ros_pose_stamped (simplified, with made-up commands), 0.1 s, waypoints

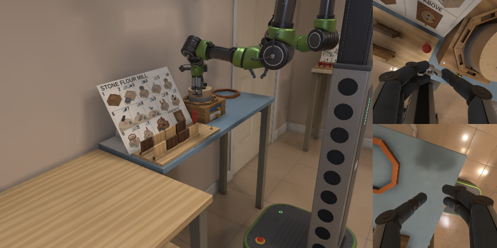R 436 -357 962, 0 0 -100, -93 -38 0, 26, tips 0 -22 146, 12 20 147, -12 21 147. L 478 179 989, 3 -9 -100, 35 -93 9, 17, tips 0 18 145, 12 -18 147, -12 -14 146. Base. Camera -306 1272 1387, 57 -73 -38, -79 -61 -3
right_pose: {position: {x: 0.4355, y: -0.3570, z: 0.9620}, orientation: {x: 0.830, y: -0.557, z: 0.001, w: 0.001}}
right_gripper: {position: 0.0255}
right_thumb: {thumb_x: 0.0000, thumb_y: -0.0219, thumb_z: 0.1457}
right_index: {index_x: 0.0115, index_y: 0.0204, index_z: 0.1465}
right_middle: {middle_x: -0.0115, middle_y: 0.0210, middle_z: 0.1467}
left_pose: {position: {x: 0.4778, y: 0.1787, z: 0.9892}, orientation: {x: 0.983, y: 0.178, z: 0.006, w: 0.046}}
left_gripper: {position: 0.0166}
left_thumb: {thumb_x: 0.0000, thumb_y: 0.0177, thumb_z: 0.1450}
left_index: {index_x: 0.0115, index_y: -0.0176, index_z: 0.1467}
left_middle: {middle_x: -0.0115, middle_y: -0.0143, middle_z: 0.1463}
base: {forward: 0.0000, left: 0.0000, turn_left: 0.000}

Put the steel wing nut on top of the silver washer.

right_pose: {position: {x: 0.4357, y: -0.3567, z: 0.9619}, orientation: {x: 0.833, y: -0.554, z: 0.001, w: 0.001}}
right_gripper: {position: 0.0264}
right_thumb: {thumb_x: 0.0000, thumb_y: -0.0225, thumb_z: 0.1452}
right_index: {index_x: 0.0115, index_y: 0.0207, index_z: 0.1466}
right_middle: {middle_x: -0.0115, middle_y: 0.0215, middle_z: 0.1468}
left_pose: {position: {x: 0.5310, y: 0.0911, z: 1.0101}, orientation: {x: 0.972, y: 0.230, z: 0.012, w: 0.045}}
left_gripper: {position: 0.0021}
left_thumb: {thumb_x: 0.0000, thumb_y: 0.0106, thumb_z: 0.1427}
left_index: {index_x: 0.0115, index_y: -0.0098, index_z: 0.1447}
left_middle: {middle_x: -0.0115, middle_y: -0.0092, middle_z: 0.1447}
base: {forward: -0.0002, left: -0.0004, turn_left: 0.000}
